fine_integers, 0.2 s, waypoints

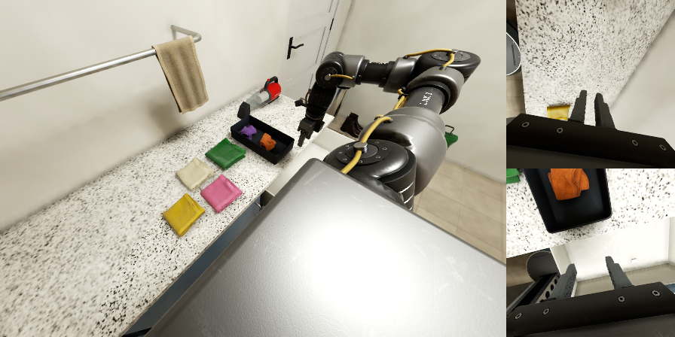R 302 -609 406, 5 0 -100, -1 -100 0, 54. L 457 295 517, 47 -17 -87, 88 11 46, 16. Base. Head -48 52. Camera 101 -57 907, 41 -46 -79, -74 -67 0
30194,-60933,40637,-31390,139,-740,5381,45744,29457,51712,18083,19312,2758,1581,0,0,0,-8359,9091

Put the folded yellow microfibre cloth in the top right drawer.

34400,-58121,40807,-31290,-135,-2384,5381,45733,29479,51703,18079,19309,2752,1581,14,-2,1,-8331,9090
